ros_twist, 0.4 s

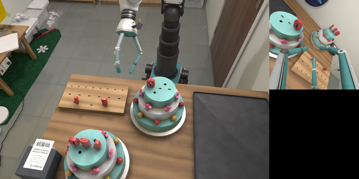R 627 -116 1041, 78 8 -62, 27 -94 21, 47, tips 0 -30 200, 25 14 199, -26 15 199. Base. Camera 1144 103 1638, -58 -19 -79, -27 96 -4

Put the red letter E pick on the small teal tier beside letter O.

twist: {linear: {x: 0.080, y: -0.108, z: -0.091}, angular: {x: 0.12, y: 1.10, z: -0.19}}
gripper: {position: 0.047}
thumb: {thumb_x: 0.000, thumb_y: 0.000, thumb_z: 0.000}
index: {index_x: 0.000, index_y: 0.000, index_z: 0.000}
middle: {middle_x: 0.000, middle_y: 0.000, middle_z: 0.000}
cmd_vel: {linear: {x: 0.000, y: 0.000}, angular: {z: 0.000}}
